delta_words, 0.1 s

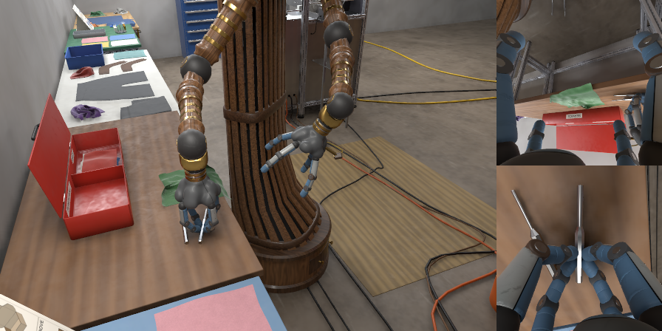R -165 728 877, 0 100 0, 70 0 -72, 11, tips 0 -15 176, 15 3 176, 3 16 176, -14 -4 176. L 109 656 1085, -57 82 7, 48 40 -78, 195, tips 0 109 179, 110 0 179, 0 -110 179, -110 0 179. Base. Camera 1599, -2 51 86, 100 3 0

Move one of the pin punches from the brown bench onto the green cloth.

R up 7 tipaway 0 close 11t500505497i489497494m497490494r510504494 L right 0t500500500i500500500m500500500r500500500 B500500500
